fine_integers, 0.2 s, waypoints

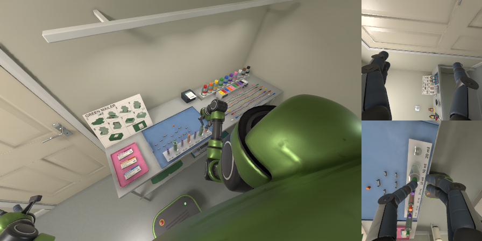R 441 -480 177, -7 -2 -100, -96 -26 7, 16, tips 0 -17 146, 12 16 146, -12 16 147. L 467 482 389, 83 56 0, 0 0 -100, 126, tips 0 75 145, 12 -74 147, -12 -74 147. Base. Head -33 52. Camera 95 -42 899, 52 -34 -78, -55 -84 0
44075,-48034,17715,24506,-18664,-635,1638,0,-1725,14572,1152,1606,14634,-1151,1641,14665,46668,48215,38853,-14334,7615,-7622,12610,0,7517,14544,1152,-7408,14654,-1151,-7408,14654,0,0,0,-5789,9007

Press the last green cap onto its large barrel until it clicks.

44222,-47998,16431,24518,-18662,-649,1661,0,-1739,14525,1152,1557,14627,-1152,1608,14602,46712,48244,38824,-14348,7612,-7627,12610,0,7519,14542,1151,-7410,14652,-1152,-7410,14652,-3,3,1,-5786,9007
